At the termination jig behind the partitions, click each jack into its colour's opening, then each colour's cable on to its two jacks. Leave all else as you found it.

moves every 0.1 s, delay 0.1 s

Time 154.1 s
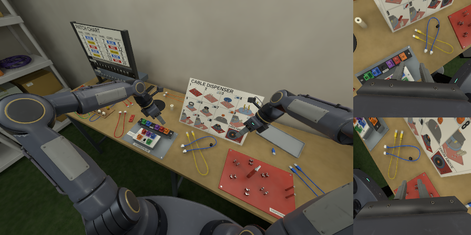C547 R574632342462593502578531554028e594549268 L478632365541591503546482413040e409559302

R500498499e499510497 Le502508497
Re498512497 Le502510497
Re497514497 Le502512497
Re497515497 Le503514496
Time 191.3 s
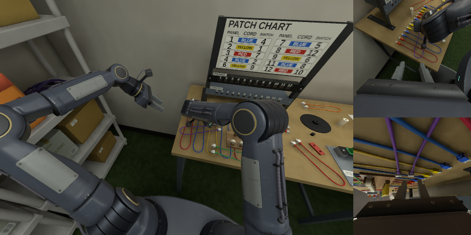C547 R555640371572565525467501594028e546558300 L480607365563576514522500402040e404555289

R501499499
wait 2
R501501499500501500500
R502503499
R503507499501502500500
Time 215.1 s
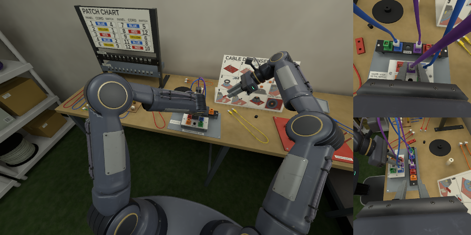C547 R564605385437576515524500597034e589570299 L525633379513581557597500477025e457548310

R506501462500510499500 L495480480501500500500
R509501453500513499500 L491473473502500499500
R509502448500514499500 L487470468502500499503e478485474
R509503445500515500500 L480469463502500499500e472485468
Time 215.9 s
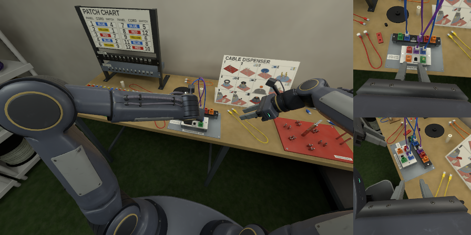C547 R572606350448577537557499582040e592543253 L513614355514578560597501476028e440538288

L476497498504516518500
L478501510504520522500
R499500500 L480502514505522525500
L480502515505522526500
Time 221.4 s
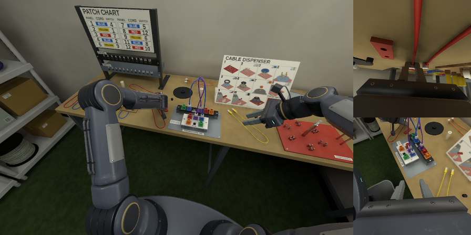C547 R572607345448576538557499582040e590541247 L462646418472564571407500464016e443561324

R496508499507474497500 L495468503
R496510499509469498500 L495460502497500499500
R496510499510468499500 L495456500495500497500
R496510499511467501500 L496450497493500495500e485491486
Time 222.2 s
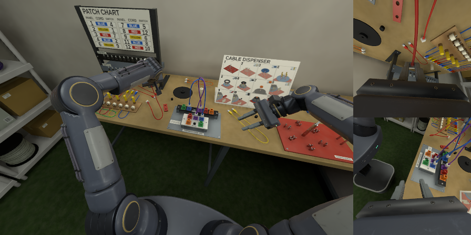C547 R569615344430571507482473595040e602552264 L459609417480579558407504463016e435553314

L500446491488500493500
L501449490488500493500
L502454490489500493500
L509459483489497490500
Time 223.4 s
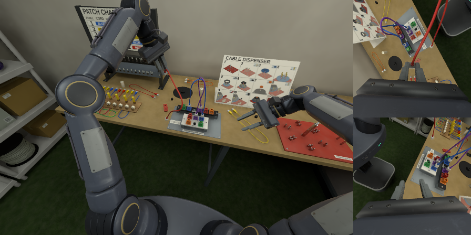C547 R569615344429570505478471593040e603554266 L487574382534594508429531437016e439552313

L542510460485498488500
L543506466485493490500
L544500473485487492500
L545493480485482493500
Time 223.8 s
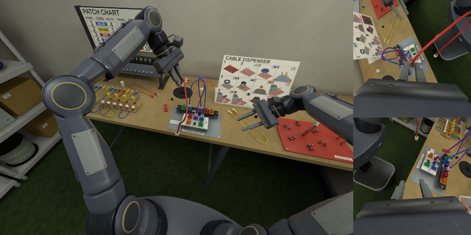C547 R569616344429570505478471593040e603554266 L505577367548587491439526425016e435551311

L544489485485479494500
R496500499 L543488488485478495500
R490501500 L543487488484478495500
R479503501 L535489490487482495500
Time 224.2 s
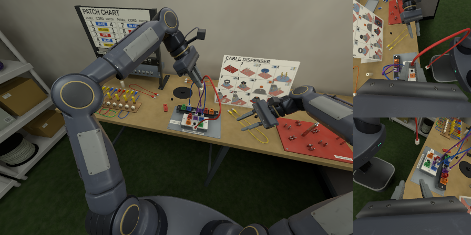C547 R568616344429570505478471593040e603554266 L524573361558580489466511407016e440550311

R468505502 L525492492490488496500
R464506501 L512495496494494498500
R467506501 L504498498
R476504501 L500499499500499500500
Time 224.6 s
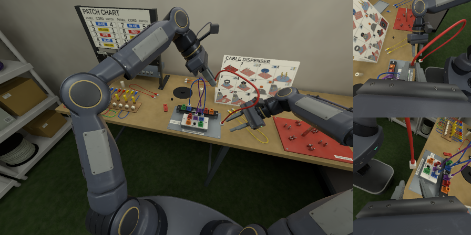C547 R555618345429570505478471593040e601553267 L534570359564576488482500402016e445550312

R487501500
R495500500500500500500
hold
hold
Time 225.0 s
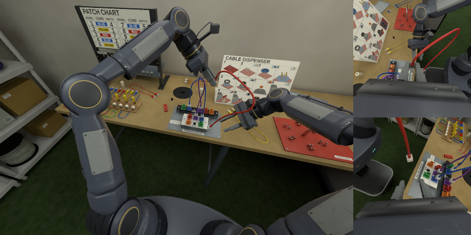C547 R551619346429570505478471593040e599553269 L534570359564576489482500402016e445550312

hold
hold
hold
L498500499
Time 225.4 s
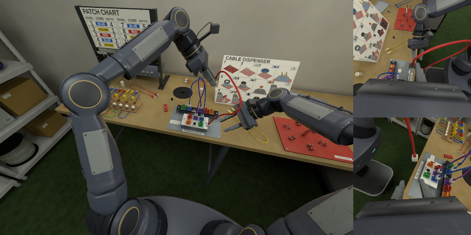C547 R551619346429570505478471593040e599553269 L534570359564576489482500402016e445550311

hold
hold
hold
hold
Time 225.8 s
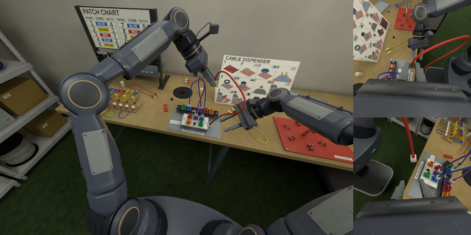C547 R551619346429570505478471593040e599553269 L533570359564576489482500402016e445550311

hold
hold
hold
hold
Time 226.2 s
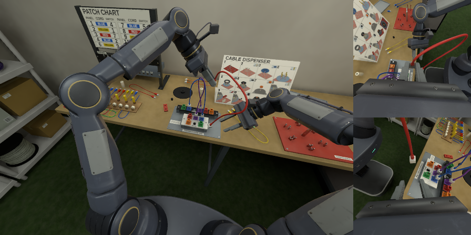C547 R551619346429570505478471593040e599553269 L534570359564576489482500402016e445550311

hold
hold
hold
hold
hold
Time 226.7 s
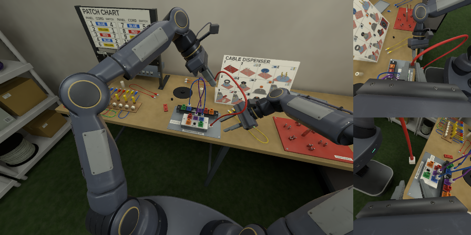C547 R551619346429570505478471593040e599553269 L534570359564576489482500402016e445550311

hold
R496498498
R492496497500501499500
R486494496500501498500
R482493495501502498500
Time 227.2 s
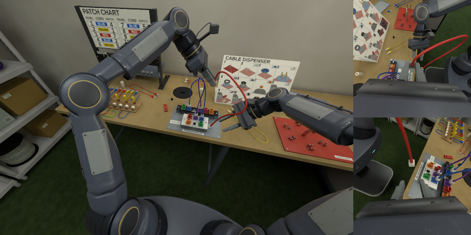C547 R548618345430571506479472594040e599552268 L534570359564576488482500402016e445550311

R479492495501502498500
R478492494500502498490
R479494495
R480497495
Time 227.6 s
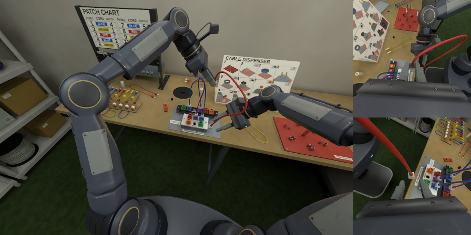C547 R540615343432573508480472594037e595549266 L534570359564576488482500402016e445550311

R485498496
R490499497
hold
hold
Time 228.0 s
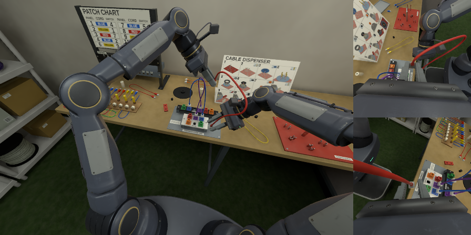C547 R534615342432573508480472594030e594548266 L534570359564576489482500402016e445550311

R500499499501500500470
hold
hold
hold
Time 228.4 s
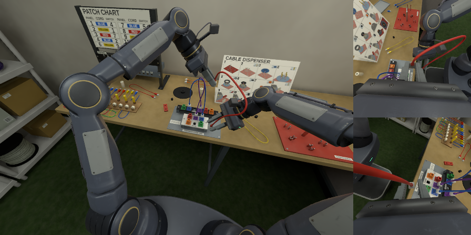C547 R534615342432573508480471594026e594548265 L534570359564576489482500402016e445550311

hold
hold
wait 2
R502500506498502499500 L498504499500496501500
R505501515497504499500 L495510501499490503500
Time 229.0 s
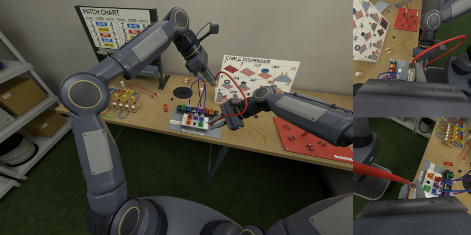C547 R534615342432573508481472594016e594548265 L534571359564576489483500401016e445550311

R510502529495508500500 L491519503499482506500
R515503541492511500500 L488528505498474508500
R518503549491513499500 L486533506499469508500
R520504553491515499500 L485536507500466507500
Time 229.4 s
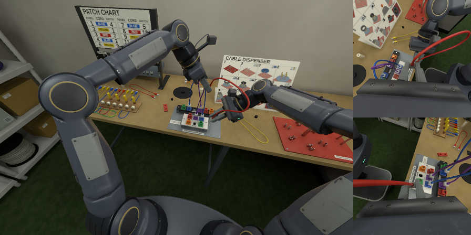C547 R540616357434574509492481598016e594552274 L530580361557582505513497401016e441546305

R520504553491515499500 L484535506501465505500
R519504553491515499500 L484535506501465503500
R514506549492513499500 L484534506502465501500
R506510542494511500500 L484534506504465499500
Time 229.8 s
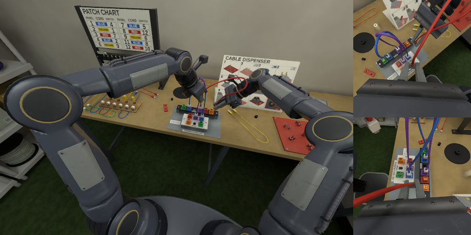C547 R548618379437577512513495599016e590562292 L523596364542585532560500420016e440540294

R494515530496508500500 L483534505506464497500
R484519518 L484532505506466496500
R479518509500502500500 L486528504506470495500
R482514505 L489522504506477495500
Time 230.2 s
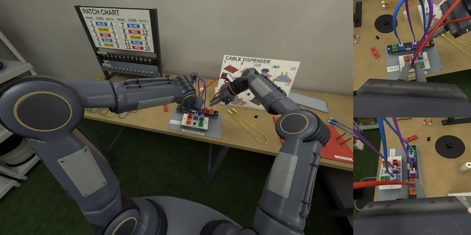C547 R544625391439578514522500598016e584573304 L517610367523580555591502459016e444537289

R487509502 L492514502505485496500
R493504501 L496506500502492498500
hold
R498500499
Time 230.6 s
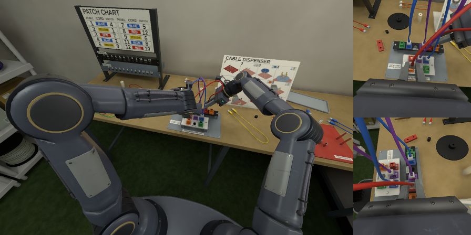C547 R540629392439578514523500597016e582574306 L514616368515576563597500477016e449537288

hold
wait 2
R500500498
R501502498500500499500
R501505499
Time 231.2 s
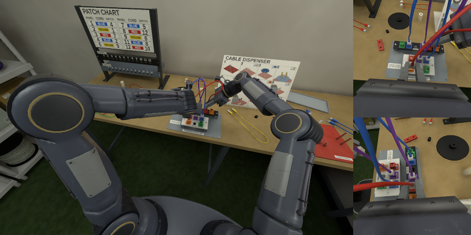C547 R539629392439578514523500597016e582574306 L514616368515576563597500477016e449537288

R500507499500500499500
R499509499500500498500
R499510499
R498512499499499498500
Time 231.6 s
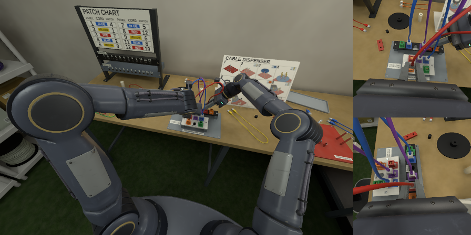C547 R540632392440579515523499597016e582574306 L514616368515576563597500477016e449537288

R497512500 L499500500
R497511499
hold
R497511499
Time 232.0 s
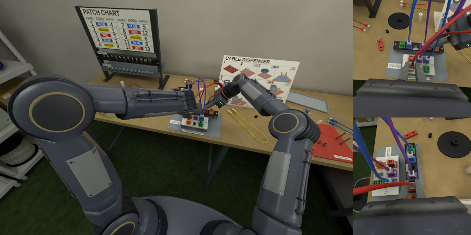C547 R540632393441579514523499597016e581575307 L514616368515576563597500477016e449537289

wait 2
R499506499
R500502498499500499510
R500501498499500499509
R500500498
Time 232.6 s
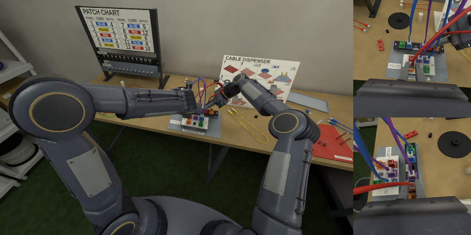C547 R540632393441579514523500597016e581575307 L514616368515576563597500477016e449537288

R500500498500500499500
hold
hold
R500499499 L500500500
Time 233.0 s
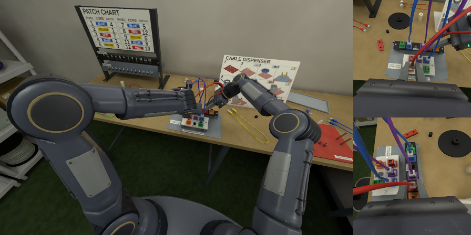C547 R540633392441580514523500597025e581575307 L514616368515576563597500477016e449537288

R503497499 L501504503
R507493497 L501510506
R515484495 L503518513
R522475494500500501500 L504524518e517509522
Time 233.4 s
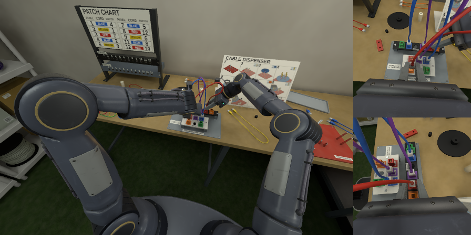C547 R541631392441580514523500597025e582574306 L514618369515576563597500477016e450537289

R528467493501500502500 L504524520
R531461491501500503503 L504520518
R534458490 L503513513
R535460490 L502507508
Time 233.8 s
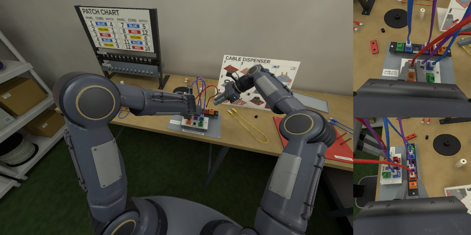C547 R553618389439578514523500597025e586571302 L516628377515576563597500477016e457541297

R529468491 L500502504
R521477493500500500503
R510488496
R503495499
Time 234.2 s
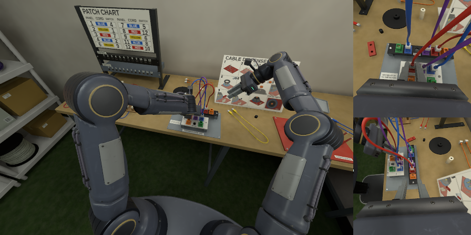C547 R565605386439578515523500597028e587571301 L517630380515576563597500477016e458542300

hold
hold
hold
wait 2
L500501499
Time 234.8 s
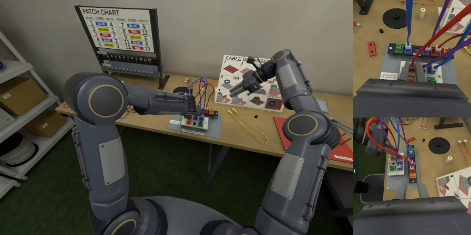C547 R566604386439578515523500597028e587572302 L517630380515576563597500477016e458542300

L500502499
L500505499500500501500
L500508499
L500509500
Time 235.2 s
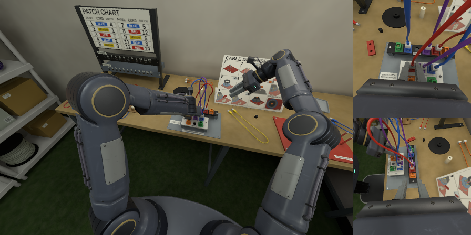C547 R566604386439578515523500597028e587572302 L517632380514576563597500477016e459542300

L499511500499500500500
R499500499 L500513501498500500500
L500514501497500501500
hold
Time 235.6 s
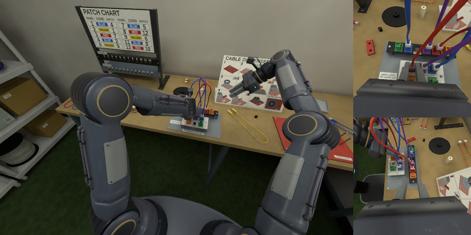C547 R566604386439578515523500597028e587572303 L517633381514576563597500477016e461542301

L500511501
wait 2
L500506500
L500502499498501500510
L500501499498501500509
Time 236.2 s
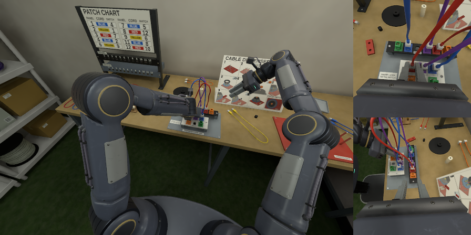C547 R566604387439578515523500597028e587572303 L517633381514577563597500477016e461543302

hold
hold
R500499497500500500512 L499499497500500500500
R500499492500502500500 L498496495
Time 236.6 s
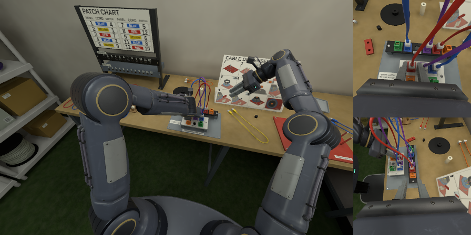C547 R566604386439578515523500597028e587572302 L517634380514578561597500477026e460543301

R501500484500504500500 L498493492
R503500473500508500500 L497487486501500500500
R505502464500510500500 L495481481
R506502456500512500500 L490477480501501501500
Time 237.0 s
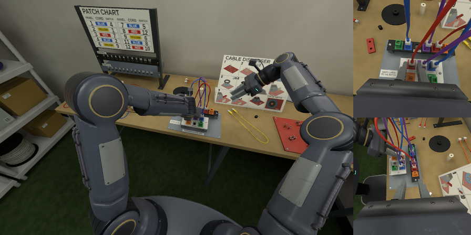C547 R567604380440578518529500596039e592563291 L516631377514577562597500477025e458541298

R506503450500514500500 L482475482502502503500
R506504447500515500500 L471480490502504507503
R506504446500515500500 L458489501500506513500
R505504454500512501500 L448498511499508517500
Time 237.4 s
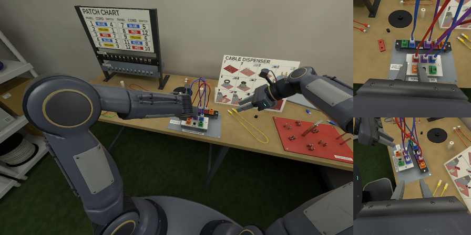C547 R570605360445577531548499588040e594548265 L509621370513576563596506474025e449537290

R504503465500509501500 L445502515498510518500
R502502478499506501500 L443504516497510519500
L443504515497510519500
R500500498 L443504515496511519500
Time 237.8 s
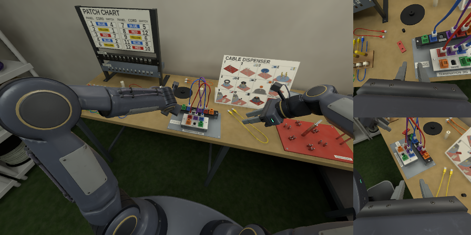C547 R573607345449577539561500579040e589541248 L486622376500580560587529460028e441538288

L442503515495511519500
L442502515494511519500
L444502515494511518500
L442503516494511518500
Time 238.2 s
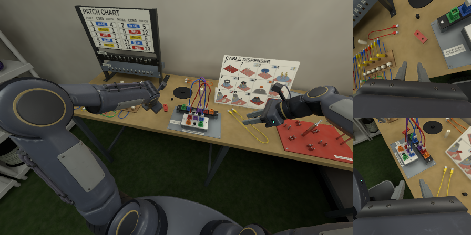C547 R573607345449577539561500579040e589541248 L462623382487583555569547445028e436539289

L443503515493511517500
L444503514492511517500
L443503515492512517500
L444503515491512517500
